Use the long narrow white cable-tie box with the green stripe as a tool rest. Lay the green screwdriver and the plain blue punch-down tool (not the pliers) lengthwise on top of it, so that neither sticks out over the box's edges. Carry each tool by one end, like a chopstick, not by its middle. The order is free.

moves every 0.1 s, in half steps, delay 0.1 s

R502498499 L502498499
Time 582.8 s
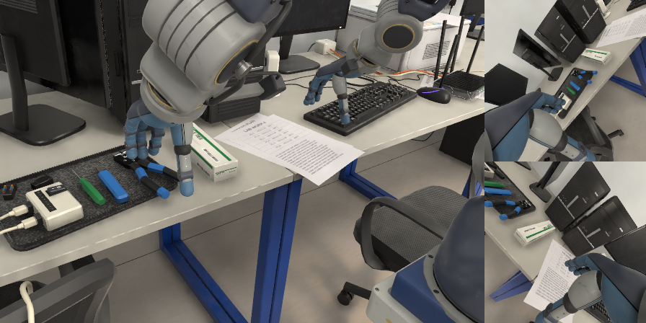C531 R549581441500600500442500582081t513490603i518589604m503590605r489590602e593471378 L485568358500600500558500419081t513510603i518411604m503411605r489410602e555464336

hold
Li501500500r500509501
Lm501500500r500536496
Li502500500m502500500r502554473
Lr502546457
Lr502523461
Lr501505479
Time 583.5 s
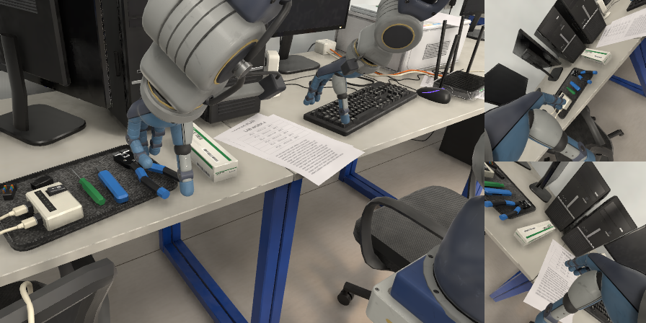C531 R549581441500600500442500582081t513490603i518589604m503590605r489590602e593471378 L485568358500600500558500419081t513510603i519411604m505411605r491462580e555464336

Lr500501493
Lt500499500i500501500m500501500r500499495
L497502509501506502500t500488501i500515501m500512500
L487506525501516502500
L477510541501526502500t500485501i500513500m500512500
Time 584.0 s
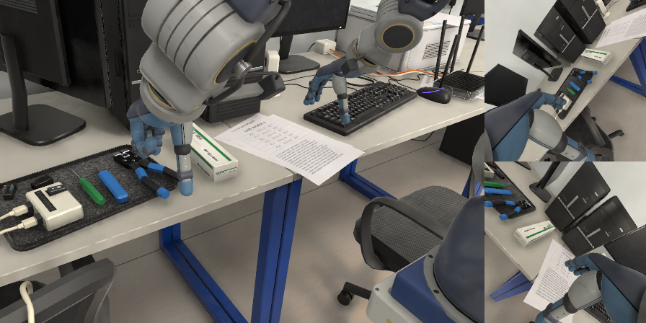C531 R549581441500600500442500582081t513490603i518589604m503590605r489590602e593471378 L484568360499600500555500416074t513505604i520419606m505417605r491466556e552465336

L471512553501532504500t500488500i500511500m500512500
L470514556501534504500t500487500i500512500m500512500
L470516556501534504500t500488500i500511500m500512500
L470518558501536504500t500495500i500505500m500505500
L470520556501536504500t500497500i500503500m500505500
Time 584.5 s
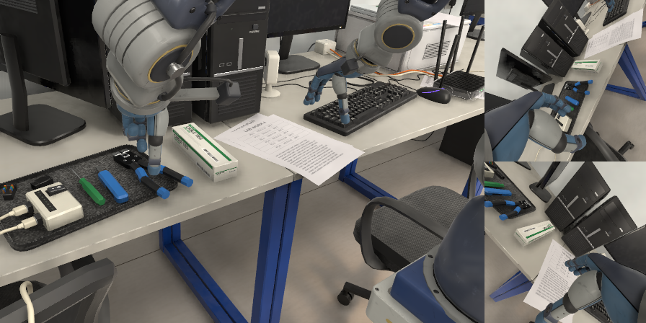C531 R549581441500600500442500582081t513490603i518589604m503590605r489590602e593471378 L476573375497600501527502404038t513486605i520437605m505434605r491466555e537471341

L470520556501534504500t500501500i500501500m500501500
L470522556501534504500t500492499i500505499m500505499r500500499
L471524553501534504500t500499500i500501500m500501500r501500500
L471526553501534504500t501490498i500505499m500506498r500500499
L471526553502534506500t500501500i500498500m500500501r500500501
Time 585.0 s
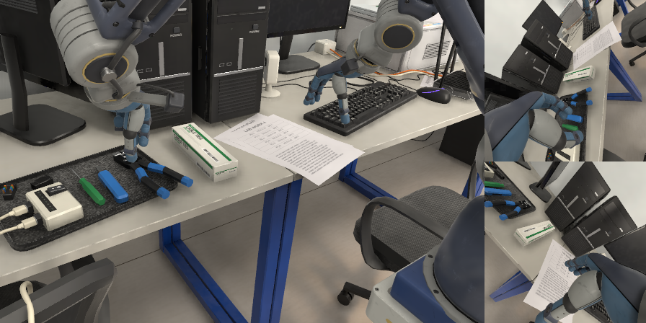C531 R549581441500600500442500582081t513490603i518589604m503590605r489590602e593471378 L467579389495600503496502400029t513482604i520441605m505439605r492466555e525480346

L473528553502534506500
L472532551501534504500m500498501
L472536551501536504500
L473538546501536504500
L477540545501534504500
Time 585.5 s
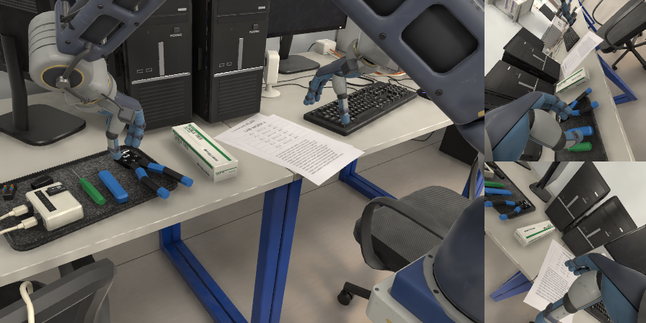C531 R549581441500600500442500582081t513490603i518589604m503590605r489590602e593471378 L459588404493600506463503407030t513482604i520439605m505439605r492466556e512496354

L478544543499534504500
L479550538499534504500
L483554531501534504500
L487558525501534504500
L493556517501532504500
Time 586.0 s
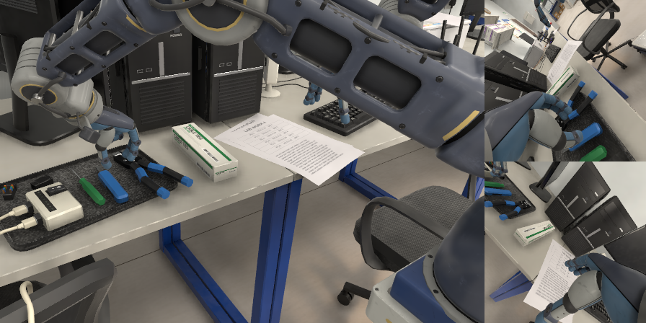C531 R549581441500600500442500582081t513490603i518589604m503590605r489590602e593471378 L452603416492599509432501427031t513482604i520439605m505439605r492466556e501524365

L497548509501526504500
L499530504501516504500
L500510500501506502500
L501500497
hold
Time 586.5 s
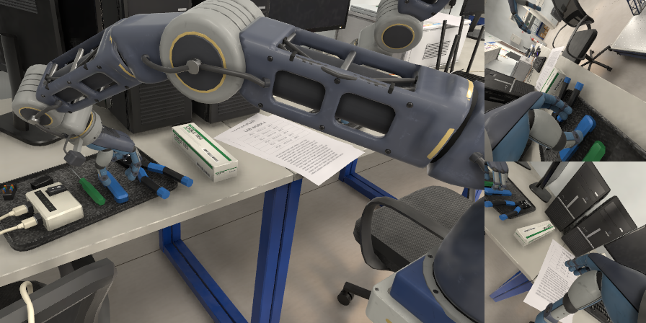C531 R549581441500600500442500582081t513490603i518589604m503590605r489590602e593471378 L451613418491599511421500439031t513482604i520439605m505439605r492466556e499534367

hold
hold
L502496499
L502494499
hold
hold
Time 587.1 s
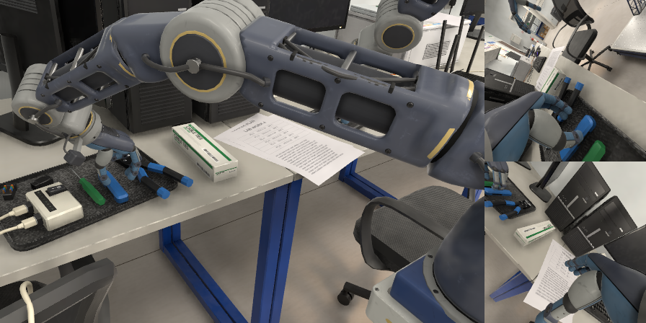C531 R549581441500600500442500582081t513490603i518589604m503590605r489590602e593471378 L451612418491599511421500439031t513482604i520439605m505439605r492466556e499533367

L503500497
L503514497
L504528499
L502532499
L502530499
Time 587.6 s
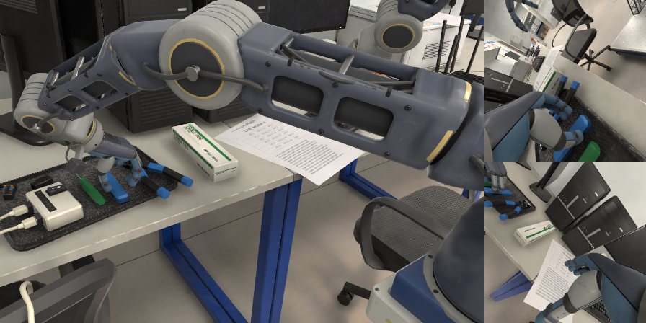C531 R549581441500600500442500582081t513490603i518589604m503590605r489590602e593471378 L451617418492599511421500439031t513482604i520439605m505439605r492466556e499535367

L502526499
L502518499
L502508499
hold
hold
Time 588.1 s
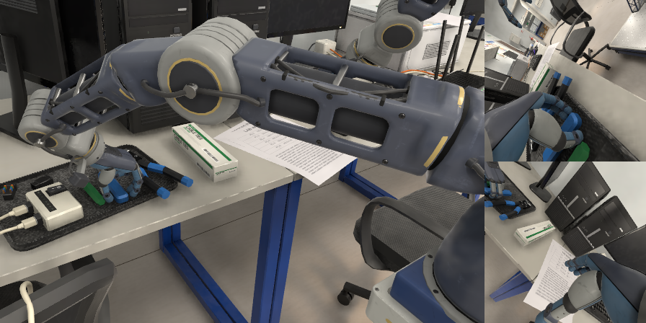C531 R549581441500600500442500582081t513490603i518589604m503590605r489590602e593471378 L451622418491599511421500439031t513482604i520439605m505439605r492466556e498540368

Lt500495500i500505500m500505500
Li500509500
Li500504500m500505500
Lt500496500i500504500m500505500
Li500501499m500502499r500500499
Lt501489497i499505499m500505498r500500498
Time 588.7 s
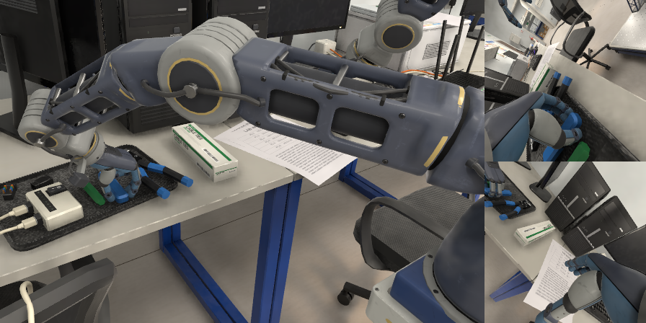C531 R549581441500600500442500582081t513490603i518589604m503590605r489590602e593471378 L451622418491599511421500439022t513479605i520444605m505444606r492466556e498540368

Lt502481494i499509498m500508496
Lt502479493i499510497m500509496r500500497
Lt502479493i499512497m499511496
Lr500500498
L502494499r500500498
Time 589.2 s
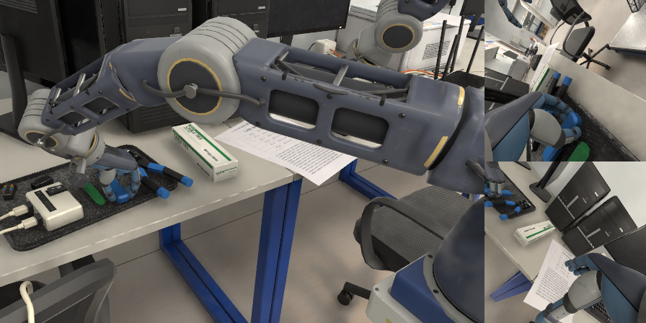C531 R549581441500600500442500582081t513490603i518589604m503590605r489590602e593471378 L451622418491599511421500439019t513477604i520445605m505445605r492466552e498540368

L502480499r500500498
L504466499
L510450505r500500498
L522438516e514444512
L540434533503502501500
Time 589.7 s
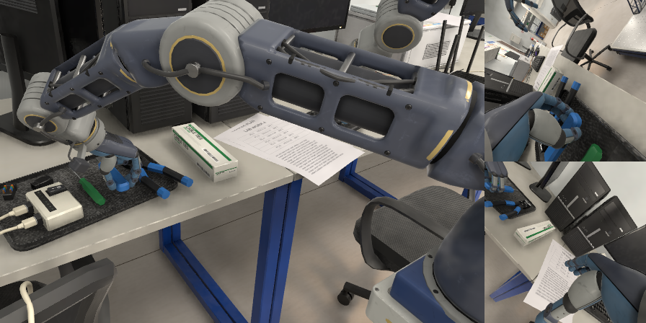C531 R549581441500600500442500582081t513490603i518589604m503590605r489590602e593471378 L453612419491599511421500439019t513477604i520446605m505446605r492466549e500531368

L555440546503504501500r500499498
L566452555503504501500
L572462561503504501500
L575472564503504501500
L578482565503504501500r500499499
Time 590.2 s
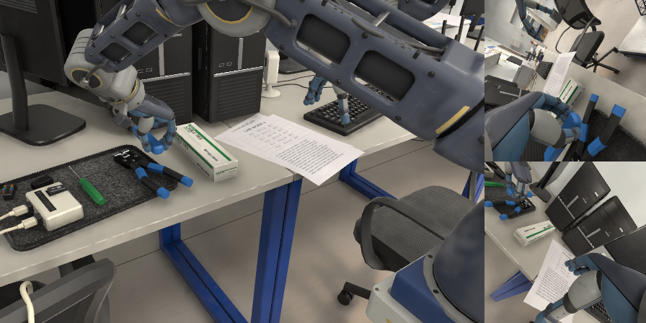C531 R549581441500600500442500582081t513490603i518589604m503590605r489590602e593471378 L471600435490599513419500442019t513477604i520446605m505446605r492465548e509514374

L578490565503504501500
L576496566503504501500e535482537
L570502560
L563506551
L551508540
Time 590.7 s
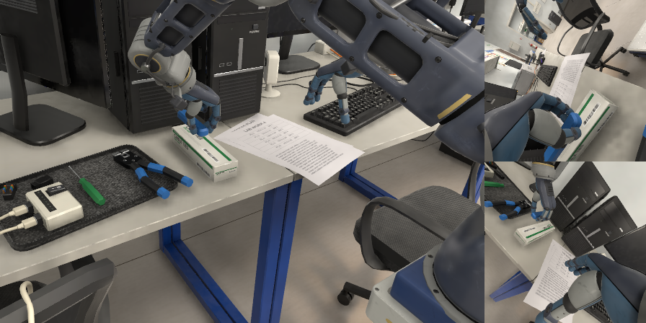C531 R549581441500600500442500582081t513490603i518589604m503590605r489590602e593471378 L488600451490598515417500444019t513477604i520446605m505446605r492464547e516510382

L537508530
R501498497 L520504517
L508500504
hold
L502496499
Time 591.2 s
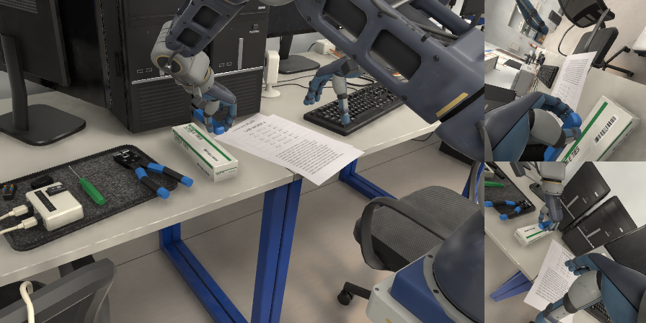C531 R549581441500600500442500582081t513490603i518589604m503590605r489590602e593471378 L495602457490598515417500444019t513477604i520446605m505446605r492464547e519510386

L502498499
L502512499
L502526499501502502500
L500532500
L500534500
L501530497
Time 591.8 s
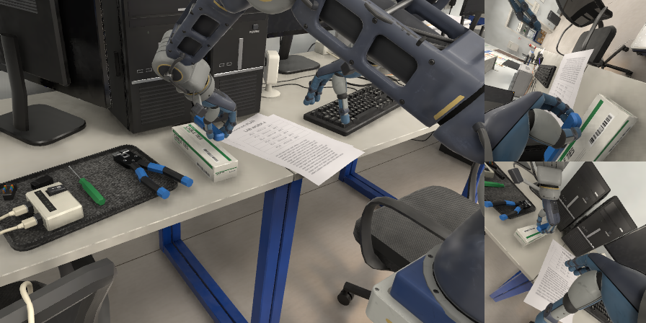C531 R549581441500600500442500582081t513490603i518589604m503590605r489590602e593471378 L495607457490598515417500445019t513477604i520446605m505446605r492464547e518513387

L501522497
L501514497
L501508497
hold
hold
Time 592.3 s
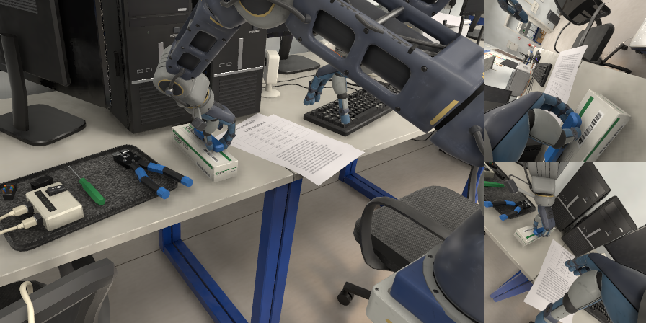C531 R549581441500600500442500582081t513490603i518589604m503590605r489590602e593471378 L495613457489598515417500445019t513477604i520446605m505446605r492464547e516517387

Li498511496m500509497
hold
L502500499
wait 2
Lt501484495i499508497m500507497
Lt500494499i500503499m500502499
Lt500501500i500499500m500499500
Lt500503500i500497500m500497500
Lt500504500i500495500m500495500
hold
Lm500496500r500500501
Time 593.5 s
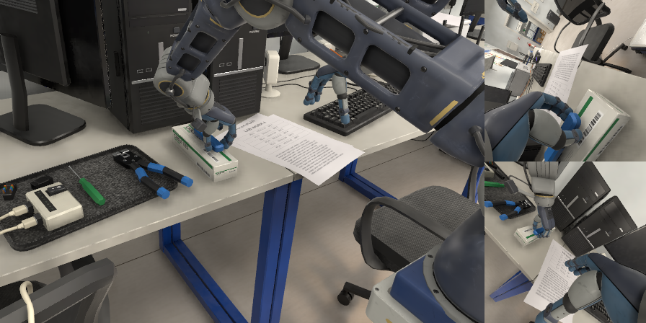C531 R549581441500600500442500582081t513490603i518589604m503590605r489590602e593471378 L495613457489598515417500445026t513481605i520442605m505442605r492464547e516517388

Lm500498500r500501504
L501494497r500502505
L499478498r500502506
L494460494
L474450477r500500504
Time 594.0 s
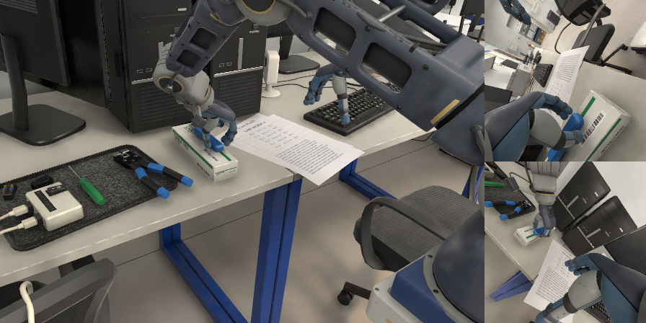C531 R549581441500600500442500582081t513490603i518589604m503590605r489590602e593471378 L495609456489598515417500445030t513482605i520440605m505439605r492466553e517514386

L451452459502498499500
L432464444503496501500e485486465
L423476437503494503500
L420486435503492503500
L420494433505492503500
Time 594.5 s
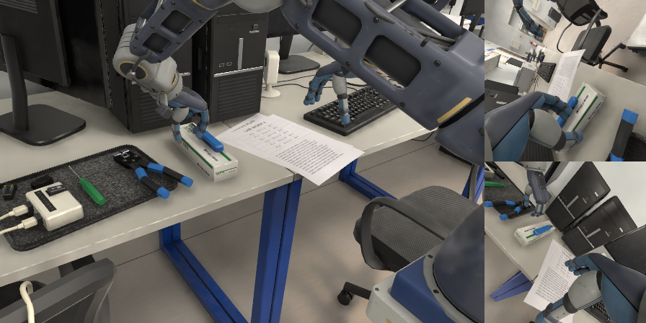C531 R549581441500600500442500582081t513490603i518589604m503590605r489590602e593471378 L478601443487598517419500442030t513482605i520440605m505439605r492466555e513511379

L420502433505492503500
L420506433503492503500
L420512435503494503500
L423520437503494503500
L429528441503494503500
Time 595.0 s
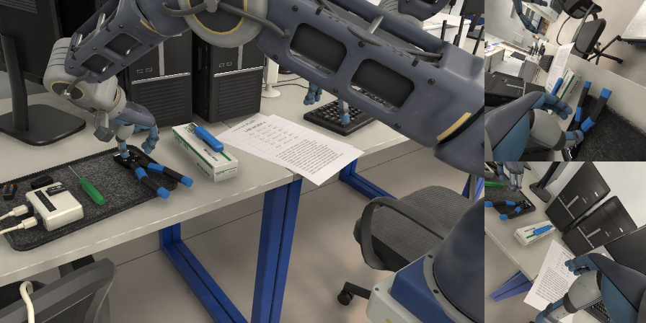C531 R549581441500600500442500582081t513490603i518589604m503590605r489590602e593471378 L455603425484597520423500436030t513482605i520440605m505439605r492466555e504518367

L437534447503494503500
L454534460
L471530474
L485516486
hold
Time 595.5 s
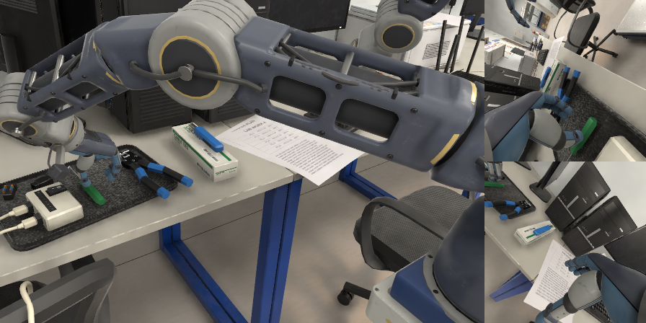C531 R549581441500600500442500582081t513490603i518589604m503590605r489590602e593471378 L442612414482596521425500434030t513482605i520440605m505439605r492466555e497534361

hold
hold
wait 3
L503496501
hold
hold
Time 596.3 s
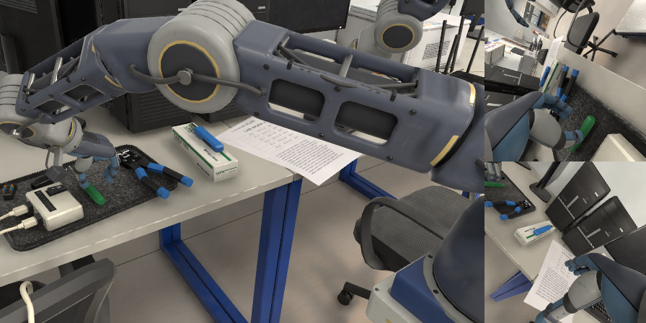C531 R549581441500600500442500582081t513490603i518589604m503590605r489590602e593471378 L442612414482596520425500434030t513482605i520440605m505439605r492466555e497533361

L502498499
hold
L502506499
L502522499
L502532499
L502534499
L502528499
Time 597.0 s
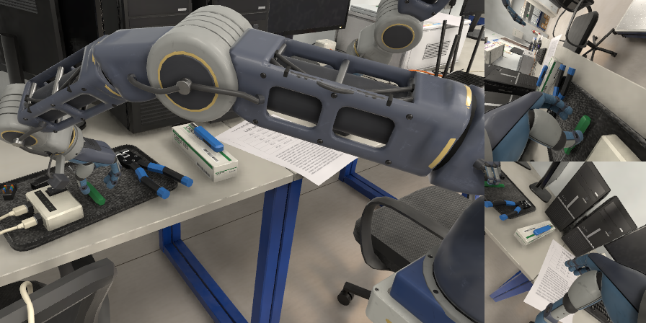C531 R549581441500600500442500582081t513490603i518589604m503590605r489590602e593471378 L442616414482596520425500434030t513482605i520440605m505439605r492466555e496537361

L502522499
L502514499
hold
hold
hold
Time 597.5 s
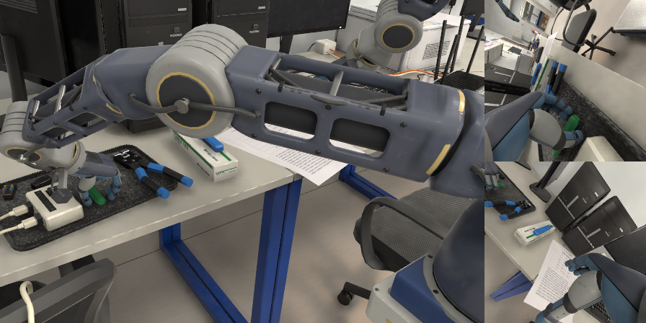C531 R549581441500600500442500582081t513490603i518589604m503590605r489590602e593471378 L442622414482596520425500434030t513482605i520440605m505439605r492466555e496541361

hold
hold
L501498497
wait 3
Lt500489500i500510501m500511500
Lt500494499i500501500m500503499
Lt501486497i499506499m500507498r500500498
Lt502479493i498511497m499510496
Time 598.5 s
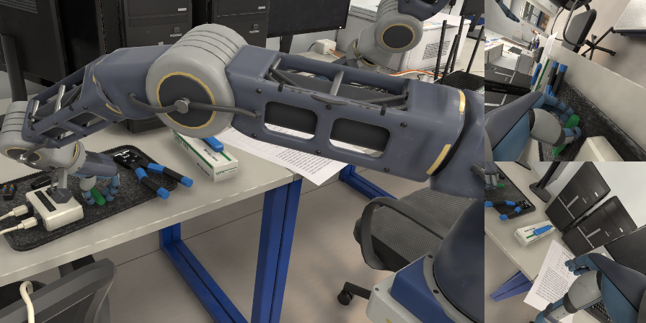C531 R549581441500600500442500582081t513490603i518589604m503590605r489590602e593471378 L442622414482596520425500434018t513476604i520445606m505445605r492466555e496541361

Lt502479492i498512496m499512496r500500497
Lt502483494i499511497
Lr500500498
L502496499t502483493r500500498
L502486499t502482493m500508497r500500498
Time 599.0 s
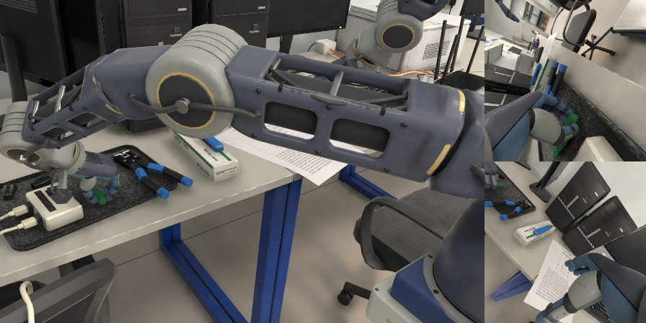C531 R549581441500600500442500582081t513490603i518589604m503590605r489590602e593471378 L442622414482596520425500434011t513471604i520447605m505448604r492466552e496541361

L502472499r500500498
L508456504e508462506
L520440508r500499498e511440509
L538434519501504502500
L558438532503506501500
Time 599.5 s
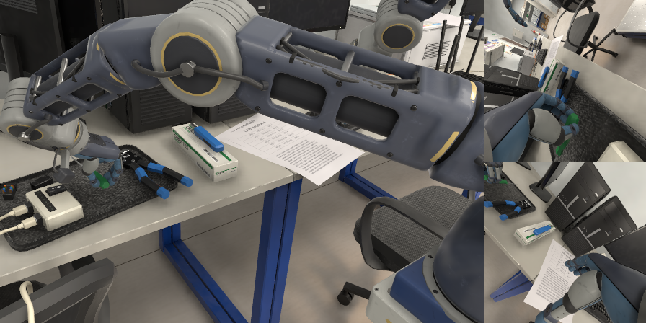C531 R549581441500600500442500582081t513490603i518589604m503590605r489590602e593471378 L444612416482596521425500434011t513471603i520447605m505448605r492465549e497532362

L574448541503508501500r500499498
L582458547501508502500
L588468552500508500500
L590478551502508499500
L592486550503508501500
